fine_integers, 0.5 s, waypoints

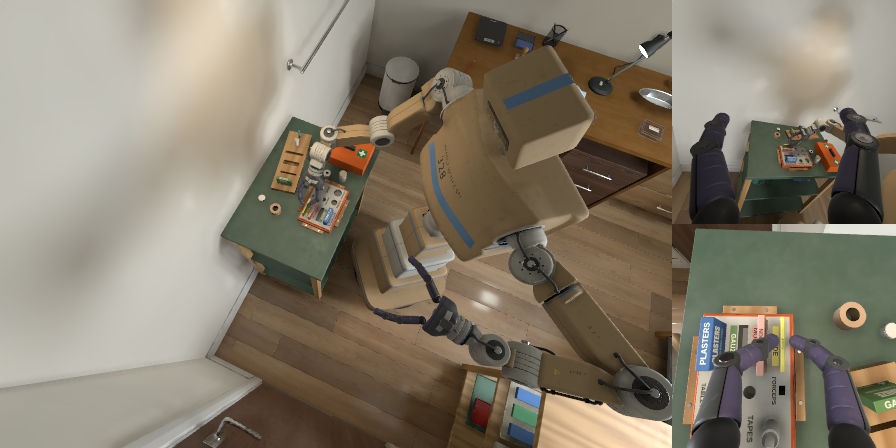R 510 -214 884, 37 45 -81, 78 -63 1, 11, tips 0 -14 146, 0 14 147. L 358 258 1345, 65 -75 -7, -68 -63 37, 126, tips 0 75 146, 0 -74 147. Base. Camera 550 333 2075, -11 -34 -94, -97 22 4
51000,-21384,88351,-24959,-12026,-8139,1110,0,-1404,14595,0,1366,14670,35845,25801,134484,18019,-4389,14127,12610,0,7457,14601,0,-7410,14652,0,0,0

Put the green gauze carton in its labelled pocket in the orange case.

54027,-27437,90198,-28706,-4589,-9381,1188,0,-1381,14593,0,1375,14666,35809,25816,134483,18022,-4395,14134,12610,0,7458,14600,0,-7410,14652,13,-18,5
